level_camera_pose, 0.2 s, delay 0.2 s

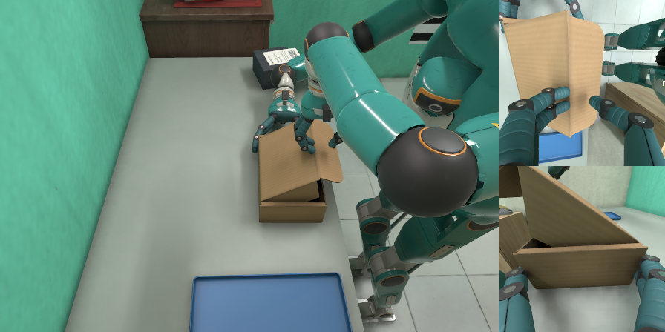R 97 665 641, -1 26 -96, -100 -1 1, 126, tips 0 -82 141, 12 81 142, -12 80 143. L 160 537 528, 14 99 0, 99 -14 -3, 27, tips 0 19 141, 12 -25 144, -12 -25 144. Base. Camera 1500, 0 76 65, 100 0 0
R524666410499526404400499501126t500500500i500500500m500500500 L540634382514599500599486497027t500500500i500500500m500500500 B500500500

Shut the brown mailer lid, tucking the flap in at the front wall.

R524666410498526404400499501126t500514506i500486506m500493503 L538637382496600501600504497059t500517505i500487503m500482503
